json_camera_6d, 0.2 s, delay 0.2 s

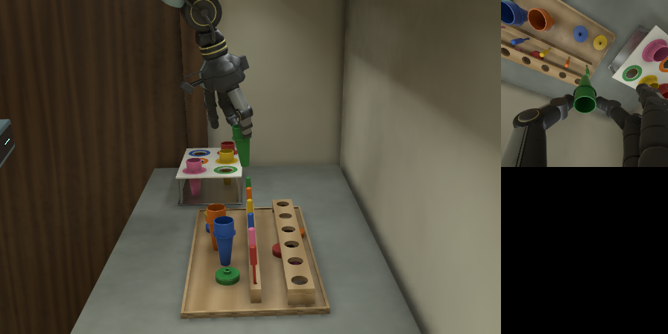R -25 -98 1239, 30 86 42, -42 -28 86, 34, tips 0 -29 175, 30 99 175, 0 28 177, -30 102 174. Camera 570, -2 -94 -33
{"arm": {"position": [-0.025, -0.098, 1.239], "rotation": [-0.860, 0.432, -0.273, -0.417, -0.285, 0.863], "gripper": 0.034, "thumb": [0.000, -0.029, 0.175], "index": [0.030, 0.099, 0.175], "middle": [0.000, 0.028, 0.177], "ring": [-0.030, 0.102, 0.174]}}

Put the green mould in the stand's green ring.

{"arm": {"position": [-0.056, -0.134, 1.332], "rotation": [-0.759, 0.477, -0.443, -0.601, -0.250, 0.759], "gripper": 0.019, "thumb": [0.000, -0.019, 0.173], "index": [0.030, 0.098, 0.175], "middle": [0.000, 0.012, 0.172], "ring": [-0.030, 0.108, 0.169]}}
